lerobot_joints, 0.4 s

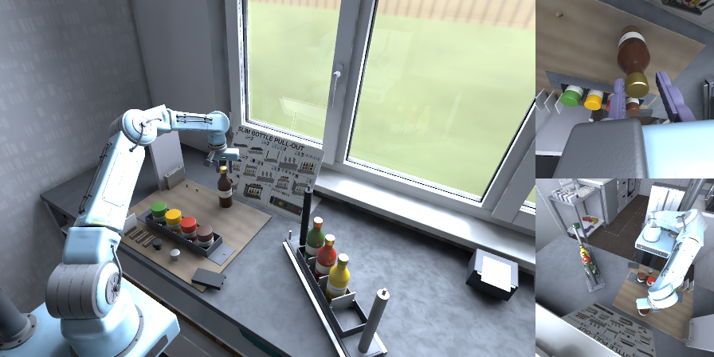R joints -34 60 -42 66 16 80 -60, 687 165 188, -1 0 -100, 50 -86 -1, 39. Torso joints 587. Base. Camera -80 -539 886, 69 43 -58, 54 -84 1
{"j1.pos": -33.7, "j2.pos": 59.6, "j3.pos": -41.5, "j4.pos": 66.5, "j5.pos": 15.9, "j6.pos": 79.6, "j7.pos": -60.5, "grip.pos": 54, "t1.pos": 587.5, "forward.pos": 0.0, "left.pos": 0.0, "turn_left.pos": 0.0}

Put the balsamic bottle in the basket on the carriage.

{"j1.pos": -33.9, "j2.pos": 59.6, "j3.pos": -41.6, "j4.pos": 66.6, "j5.pos": 15.9, "j6.pos": 79.2, "j7.pos": -60.6, "grip.pos": 34, "t1.pos": 587.5, "forward.pos": 0.0, "left.pos": 0.0, "turn_left.pos": 0.0}
